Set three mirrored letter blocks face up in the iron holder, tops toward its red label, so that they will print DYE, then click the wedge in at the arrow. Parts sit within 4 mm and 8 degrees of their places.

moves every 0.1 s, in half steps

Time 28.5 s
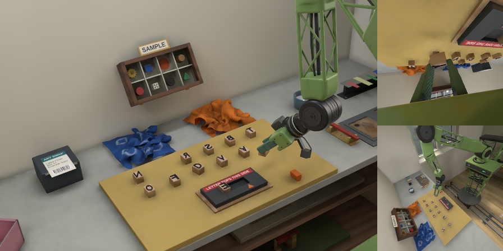C532 R535713557440571537452504413030e569554549

R462500455502460500500
R463498457502462500500
R463500457502462500500
R462500455502462500500
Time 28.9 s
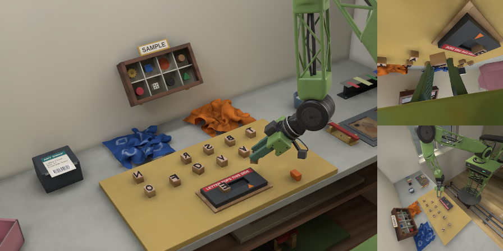C532 R526713547432570519479506402030e566553548

R462500455500462500500
R462500455500462500500
R464500455502462500500
R465500457502462500500
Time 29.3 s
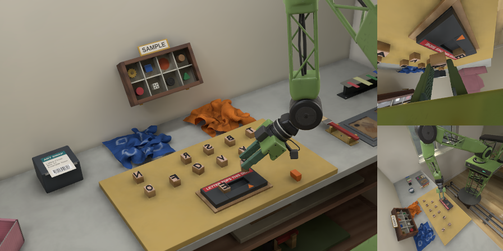C532 R518713537429570499508508401030e560553545

R467500456502462502500
R469502458502460502500
R471504464502462500500
R480508473502466500500
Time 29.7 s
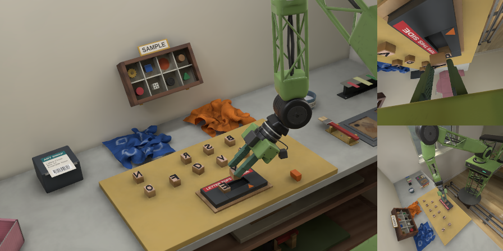C532 R511713528432570480537510408030e554553543

R489512481500470502500
R495508490500480500500
R498504496500492500500
R500500498
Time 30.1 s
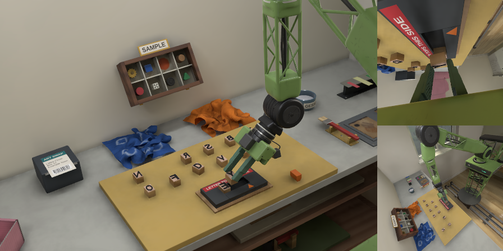C532 R510715525435570470551510415030e551555543

hold
hold
hold
R500508502
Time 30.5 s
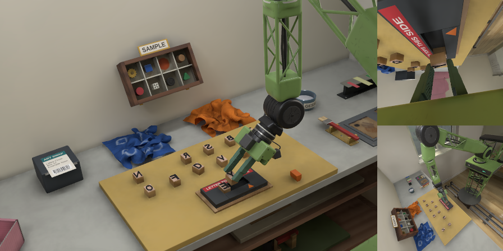C532 R510715525435570470551510414030e551555543

R502516502
R502516502
R500512502
R500510500
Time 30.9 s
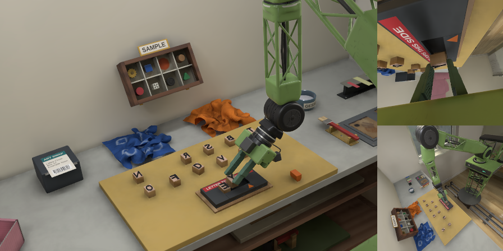C532 R510718526435570470551510414030e551558544

R500508500
R502506498
R502504496
R500506496496500496500
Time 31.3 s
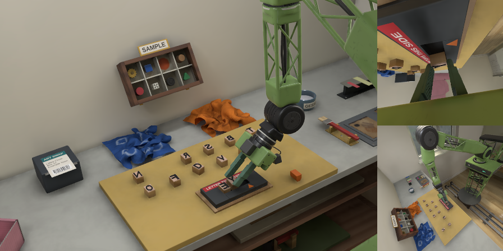C532 R510720525435570470551510414030e551560545

R498508498492500495500
R496508500489500493500
R496508500489500493500
R496506500494500496500
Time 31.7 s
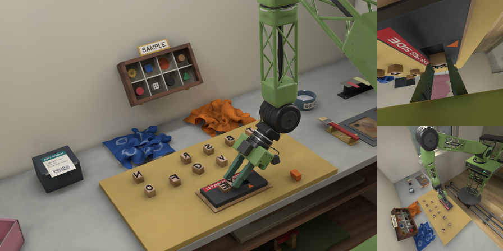C532 R509721525439571465551501414030e549561545

R496504500
hold
R498502500500500500500
hold
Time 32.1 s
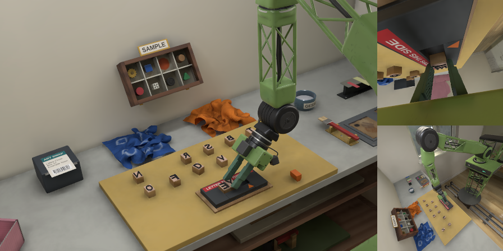C532 R509722525439571464551500414030e549562545

hold
R500500500
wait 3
R500500500500500500510
R500500500500500500507
hold
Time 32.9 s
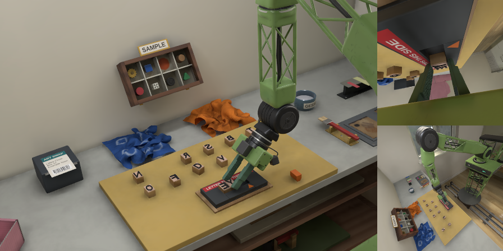C532 R509722525439571464551500414037e549562545

hold
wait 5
R500500502
hold
hold
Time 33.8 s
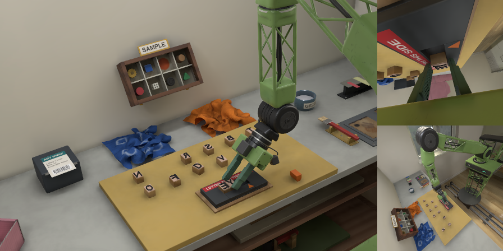C532 R509722525439571464551500414037e549562545

R500484500
R498468500500500500507
R491464509500496500500
R480472524500490500500
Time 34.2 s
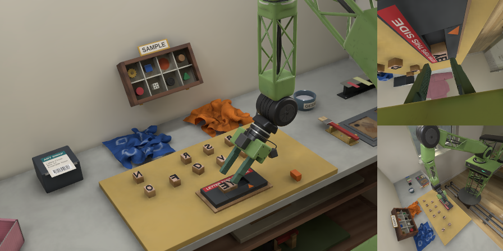C532 R508716527440571462553500415044e549556543

R467482541500488500500
R456490556500486500500
R449496566500486500500
R445500570498486500500
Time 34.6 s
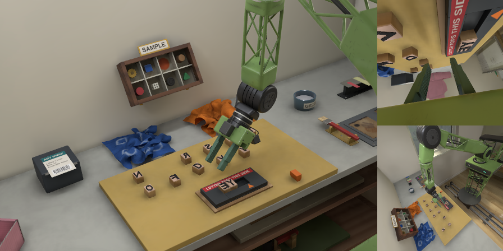C532 R499714537444571457561500421044e546556541

R449504566500486502500
R454514558500486502500
R467522541500488500500
R480526526500490500500
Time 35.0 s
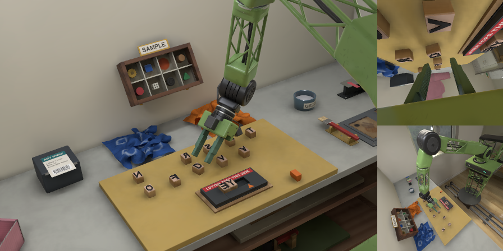C532 R489716550449570450569499428044e541564543

R491520513500494502500
R496510506
hold
hold
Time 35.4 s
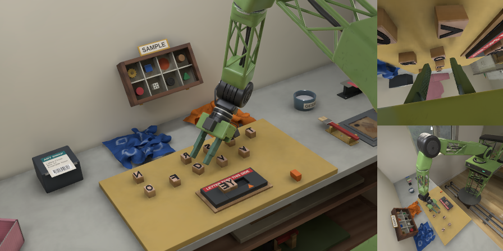C532 R488719552450570449571500430044e540568544

R494512494
R489520489
R489522489
R493516492
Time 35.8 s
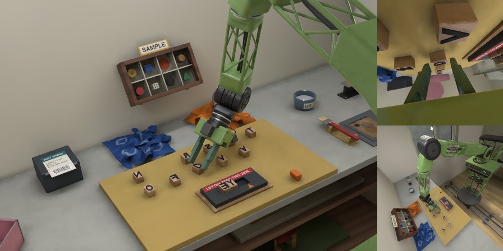C532 R486723550450570449571500430044e538571544

R496510496
hold
R500502500
R500500500500500500483
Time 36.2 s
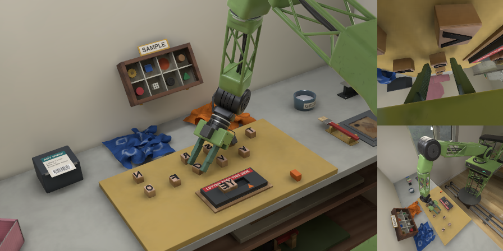C532 R486724549450570449571500430044e537572544

hold
hold
hold
R500500500500500500494
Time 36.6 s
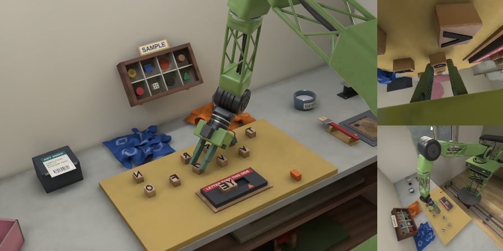C532 R486724549450570449571500430030e537572544

hold
hold
hold
R500490500
R500476500
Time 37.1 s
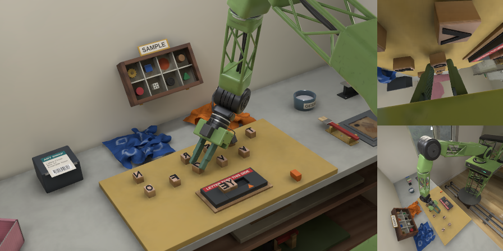C532 R486723549450570449571500430030e537571544

R500464500
R500460500
R502466500500510498500
R502472500500522498500
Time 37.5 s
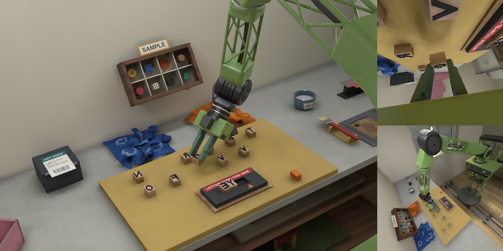C532 R486715549448570452567499426030e539564541

R504482498500530500500
R506492498500536500500
R508496497498538500500
R510498497498536500500
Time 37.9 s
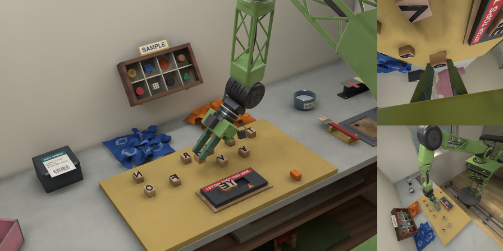C532 R487713549437570467545499411030e542558540

R512500497500536500500
R512500495500538500500
R512500495500538498500
R510500497498536498500
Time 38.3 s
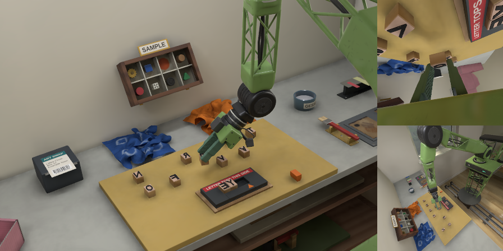C532 R490713548431570484521498402030e543555539

R510500497498536500500
R512500495500538500500
R512500495500538500500
R512500495498538500500
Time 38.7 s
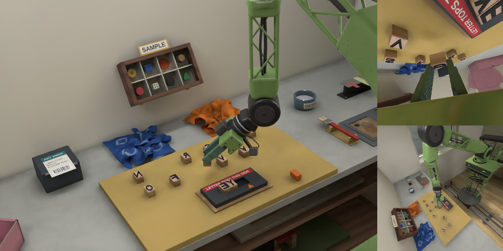C532 R492713547429570506489497401030e541553537

R512502497498538500500
R512500497500536500500
R514500497500536500500
R514500497500538500500
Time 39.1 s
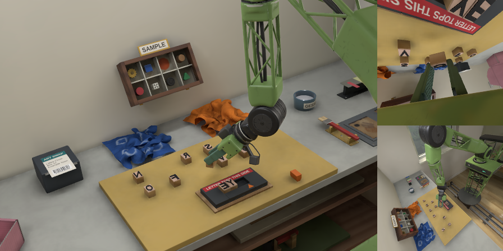C532 R496713546433570525461496408030e536553534

R514500495500538500500
R514500495500538500500
R514500495500538502500
R514502495498538502500
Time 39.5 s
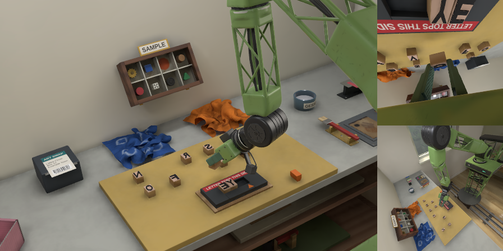C532 R498713545441570541439495421030e529553530

R516502495498538500500
R516500495500538500500
R514500495500536500500
R516500495500536500500
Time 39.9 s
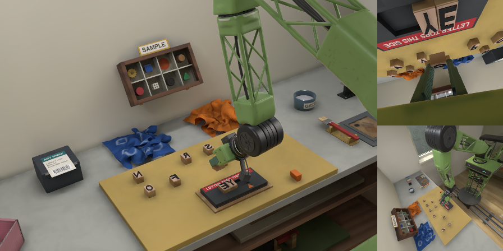C532 R502713544456570556418494444030e519554524

R516500495500538500500
R515500493500538500500
R515500493500538500500
R515500493500538500500
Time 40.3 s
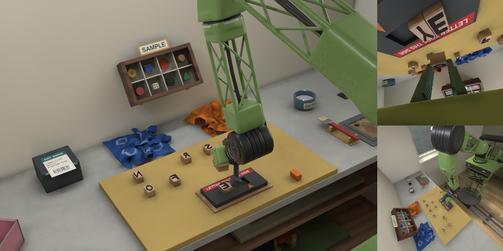C532 R506713543474570566405493470030e510555517

R515500491500538500500
R515500491500538502500
R517500493500538502500
R515500493500538500500
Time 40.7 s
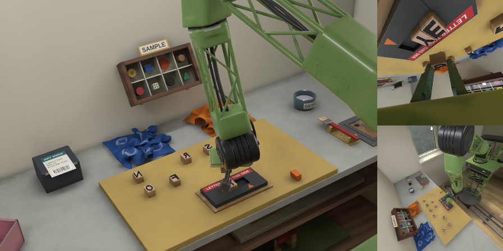C532 R510713541493570571400492498030e502555509

R515500491500538500500
R515500489500538500500
R517500491500538500500
R515500491500538500500
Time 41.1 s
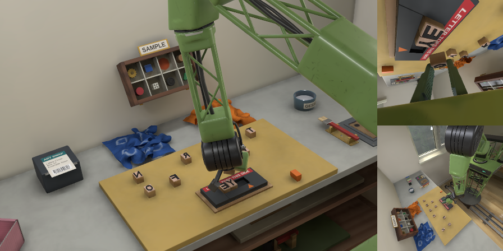C532 R513713539511570571403492523030e496554503

R515500491500538502500
R517500489500536502500
R517500489500536500500
R515500489500538500500
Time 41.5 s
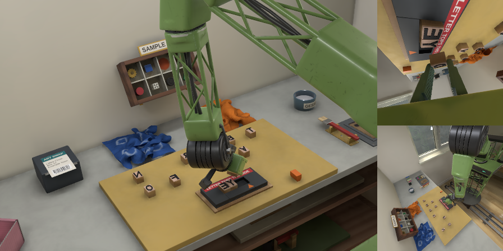C532 R517713536532570564415491553030e493553499

R515500489500538500500
R517500489500538500500
R515502489500538500500
R511504489502536500500
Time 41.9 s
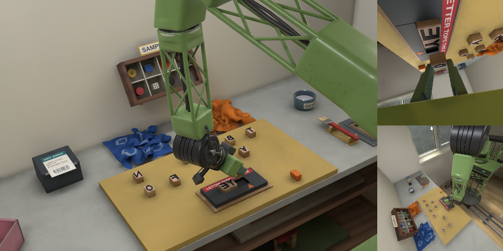C532 R520713534549570552434490575030e493553498

R509508491502534500500
R508512493500530502500
R504510496500518502500
R502504500500508500500
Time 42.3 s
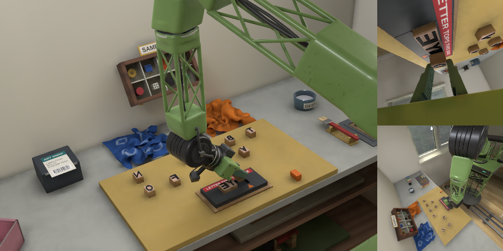C532 R522715532557570543449489585030e492555499

hold
hold
hold
hold
R500508500
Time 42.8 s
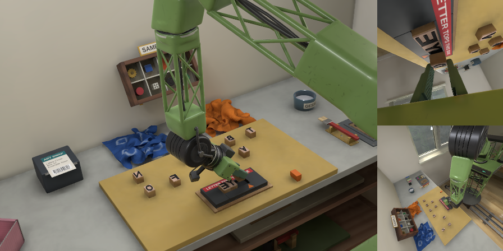C532 R522715533557570543449489586030e492556500

R498514498
R498516500
R500512500
R500510500
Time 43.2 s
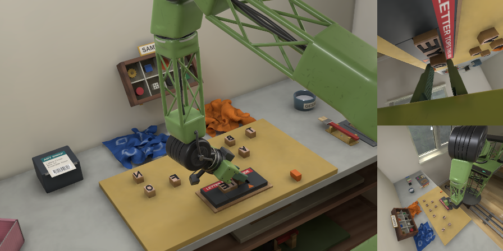C532 R522718533558570543449489586030e491559500

R500508500
R502506496
R504504494
R500506496494500496500
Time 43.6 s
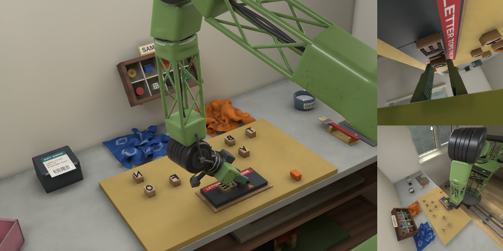C532 R522719532557570543449489586030e491560500

R498508498490500495500
R496510500487500493500
R496508500489500493500
R496506500494500496500
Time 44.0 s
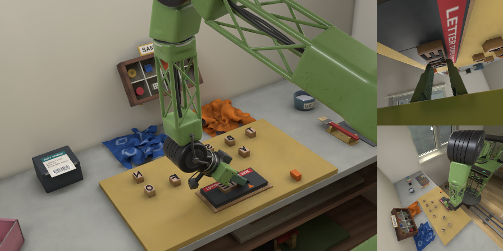C532 R521721532561570537449499586030e490562502

R496504500
R498502500
hold
hold
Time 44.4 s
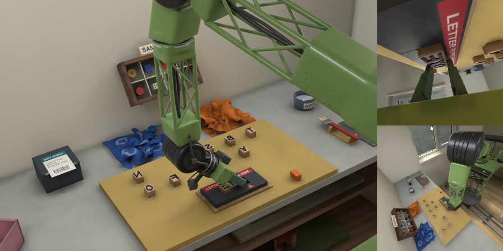C532 R521722532561570536449500586030e490562502

R498500500500500500510
R498500500500500500507
hold
hold
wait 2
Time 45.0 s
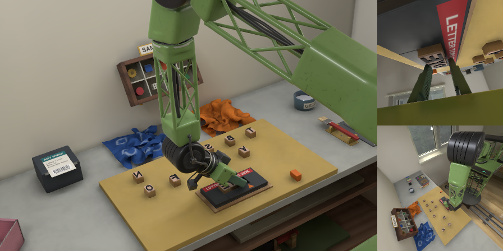C532 R520722532561570536449500586037e490562502

R500484500
R502468500500500500507
R514464501
R528472504500502500500
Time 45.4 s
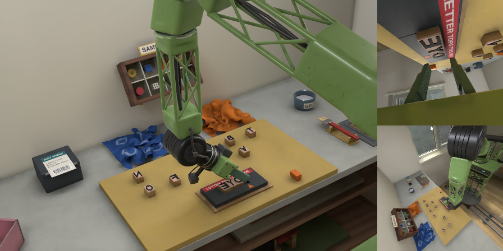C532 R522716532561570536449500586044e492557501

R549482510
R565490511500502502500
R577496512
R583498514498502500500
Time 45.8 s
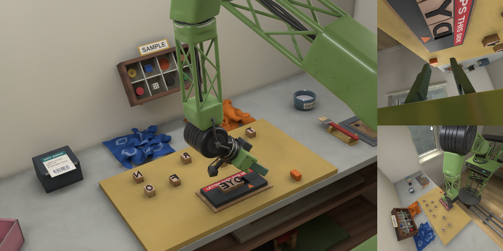C532 R535714534561571535450499587044e501554508

R585500516498504500500
R583502514
R577506512500502502500
R567512511500502502500
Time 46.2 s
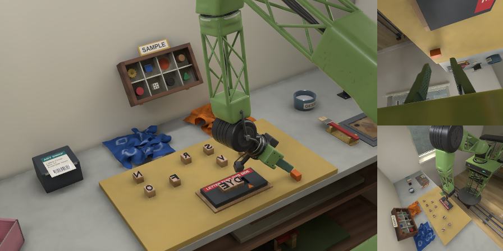C532 R553714537561572534452500588044e513553518

R551520508
R530526504500502500500
R514520501
R506510502
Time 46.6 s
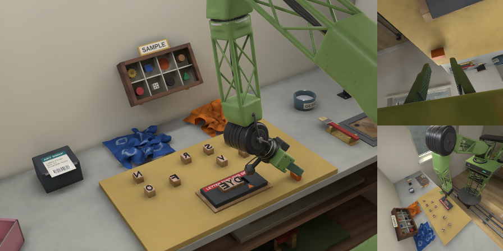C532 R561719539561572533453500588044e517558525

hold
hold
hold
R500496500500490500500
R498492502500478498500
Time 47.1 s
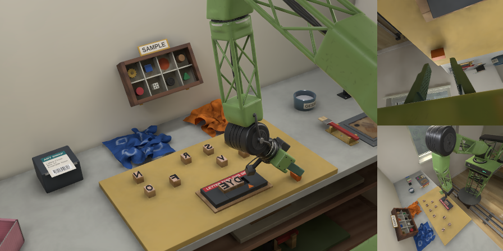C532 R561719539560572535450500587044e517558525

R496492502500470498500
R494496502500464500500
R494498500502462500500
R496500500502462498500
